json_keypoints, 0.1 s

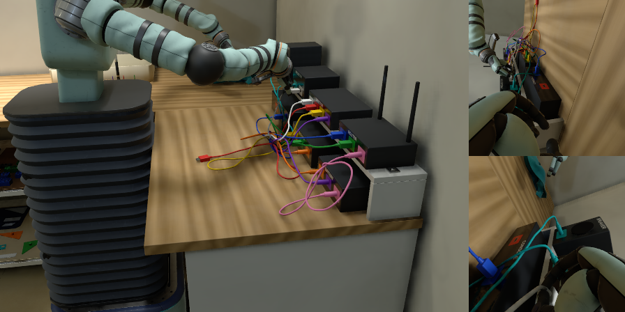R 608 -30 120, 42 7 -90, 18 97 16, 0, tips 14 31 90, 17 43 90, 5 37 53. L 507 347 119, 61 5 -79, -9 100 0, 8, tips 14 -25 90, 15 -54 92, 6 -37 62. Base. Camera 258 -1318 531, 12 90 -43, 99 -14 -2
{"right": {"points": [557.0, -38.5, 228.6, 606.1, -39.5, 118.6, 609.8, -20.1, 121.9], "thumb": [14.4, 30.8, 89.7], "index": [16.8, 42.6, 90.3], "middle": [5.4, 37.4, 52.9]}, "left": {"points": [433.9, 340.4, 213.6, 506.0, 360.7, 118.8, 508.5, 333.2, 118.9], "thumb": [14.4, -25.3, 90.4], "index": [14.6, -54.1, 91.7], "middle": [5.5, -36.8, 62.1]}, "base": [0.0, 0.0, 0.000]}

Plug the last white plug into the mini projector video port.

{"right": {"points": [565.9, -40.0, 227.1, 614.6, -41.4, 117.0, 618.4, -21.8, 120.3], "thumb": [16.2, 45.5, 82.2], "index": [18.2, 30.9, 82.8], "middle": [5.3, 37.4, 52.8]}, "left": {"points": [435.3, 340.4, 212.9, 507.3, 360.7, 118.1, 509.8, 333.4, 118.1], "thumb": [14.3, -25.4, 90.4], "index": [14.7, -54.3, 91.6], "middle": [5.5, -36.8, 61.5]}, "base": [0.2, -0.1, 0.000]}
